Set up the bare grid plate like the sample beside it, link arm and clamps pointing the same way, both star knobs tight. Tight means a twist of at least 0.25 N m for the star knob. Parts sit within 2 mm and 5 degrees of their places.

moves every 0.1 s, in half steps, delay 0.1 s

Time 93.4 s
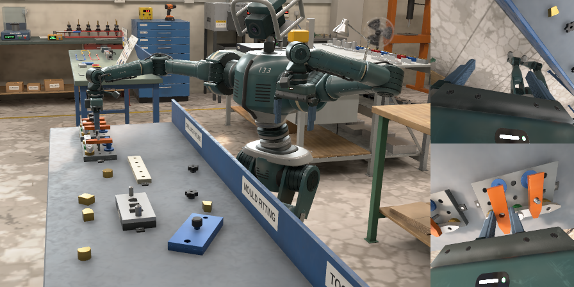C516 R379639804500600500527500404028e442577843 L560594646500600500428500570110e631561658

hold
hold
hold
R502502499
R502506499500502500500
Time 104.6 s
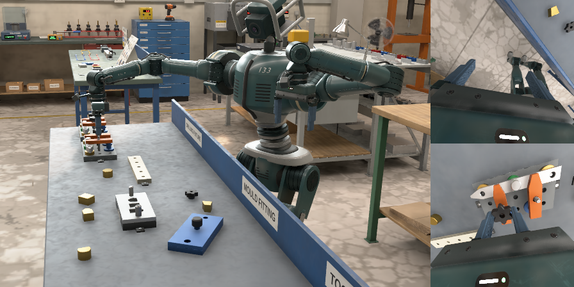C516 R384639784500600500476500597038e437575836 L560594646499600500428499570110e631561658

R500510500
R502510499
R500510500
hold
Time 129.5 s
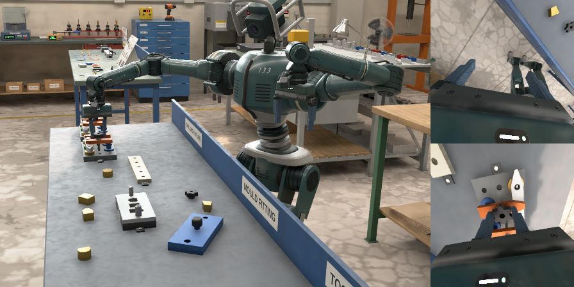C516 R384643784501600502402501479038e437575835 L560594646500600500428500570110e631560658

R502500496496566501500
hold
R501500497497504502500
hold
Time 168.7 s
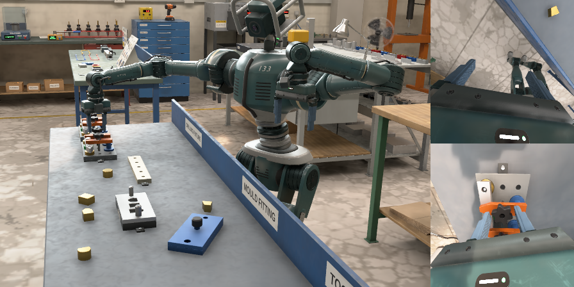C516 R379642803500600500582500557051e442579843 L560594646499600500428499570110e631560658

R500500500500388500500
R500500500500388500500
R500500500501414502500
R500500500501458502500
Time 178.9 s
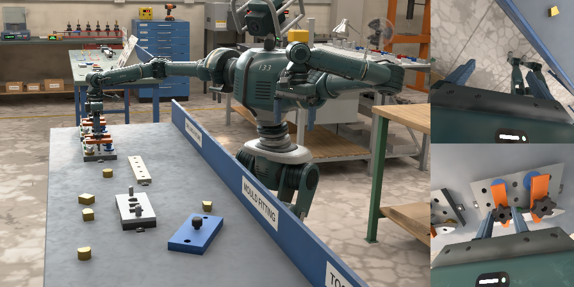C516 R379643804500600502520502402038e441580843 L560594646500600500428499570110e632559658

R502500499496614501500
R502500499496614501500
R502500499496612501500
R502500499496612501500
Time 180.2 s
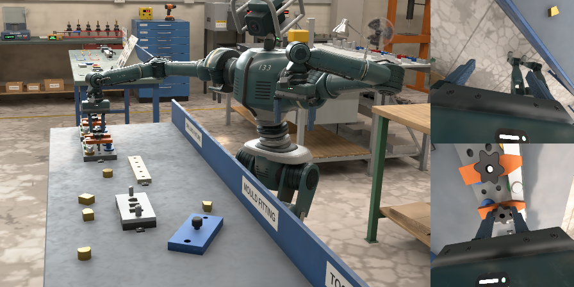C516 R379643804501600501403501474042e441580843 L560594646500600500428499570110e632559658

hold
hold
hold
R502488503
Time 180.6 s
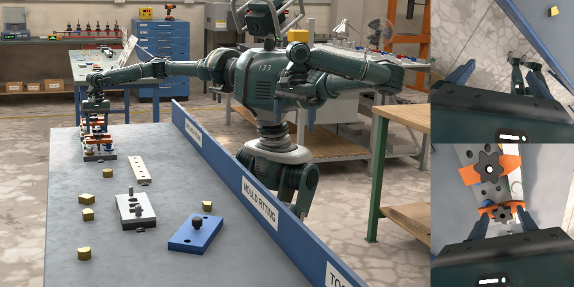C516 R379643804500600500403500475060e442580843 L560594646499600500428499570110e632559658

R510468510
R522452526
R539446544
R552450559
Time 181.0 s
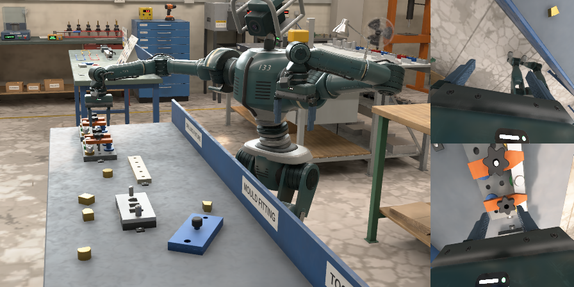C516 R382636807500600500403500475060e444578847 L560594646500600500428499570110e632559658

R560456568
R563460571e566472562
R564462573e574480559
R564466570
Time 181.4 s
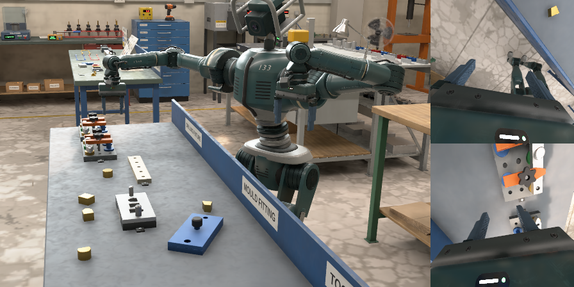C516 R395626822499600500403499475060e456571860 L560594646500600500428499570110e631559658

R560468568
R552470559
R541476547
R527484530
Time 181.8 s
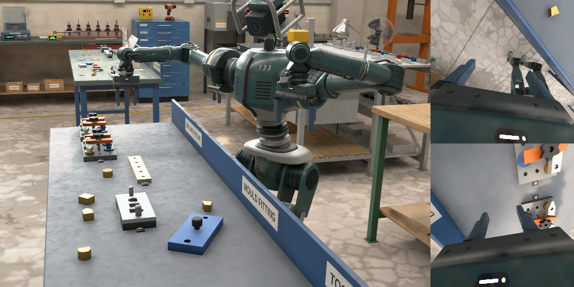C516 R407619835500600500403500475060e472567870 L560594646499600500428499570110e631559658

R512494514
hold
hold
hold
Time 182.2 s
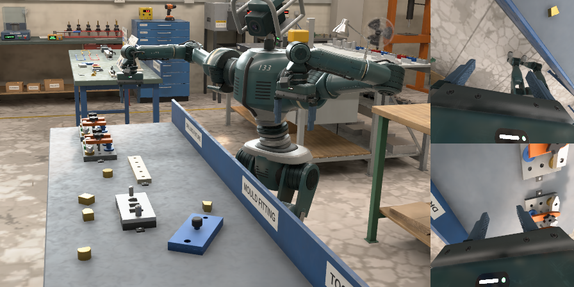C516 R409618838500600500403500475060e476565871 L560594646500600500428499570110e631559658

hold
hold
hold
hold
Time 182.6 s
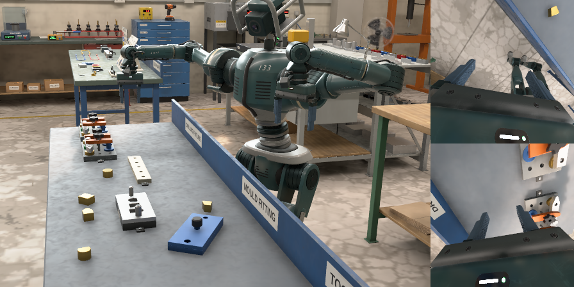C516 R409618838500600500403500475060e476565871 L560594646499600500428499570110e631559658

hold
hold
hold
hold
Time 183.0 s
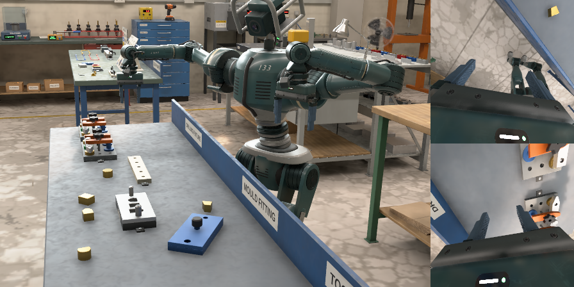C516 R409618838500600500403500475060e476565871 L560594646499600500428499570110e631559658

done
